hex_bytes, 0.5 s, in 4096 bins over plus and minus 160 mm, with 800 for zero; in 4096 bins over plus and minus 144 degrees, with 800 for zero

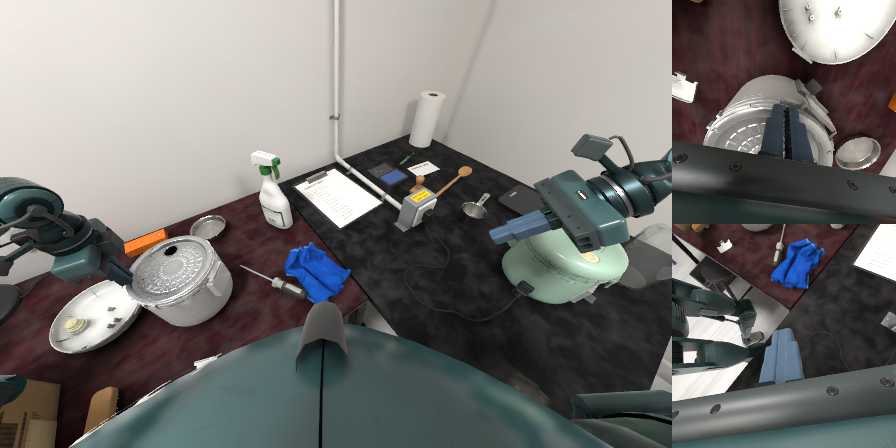R 274 288 239, -70 71 8, 12 1 99, 0. L -442 419 235, -1 100 0, -48 -1 88, 4. Base. Head -2 47. Camera 584, 0 74 68, 100 0 0

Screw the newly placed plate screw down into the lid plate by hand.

800800800800800800F8B7FE7FF800801802B58FFF800800800800800
